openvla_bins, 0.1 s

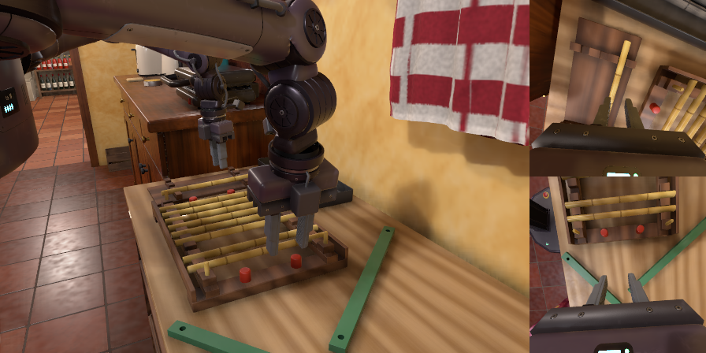R 33 93 571, -4 86 51, 92 -17 36, 37. L -124 -39 1104, 8 93 37, 61 25 -75, 25. Base. Camera 430, -3 -94 -35

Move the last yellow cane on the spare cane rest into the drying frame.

128 128 128 128 128 128 86 122 131 129 128 138 134 58 128 128 128
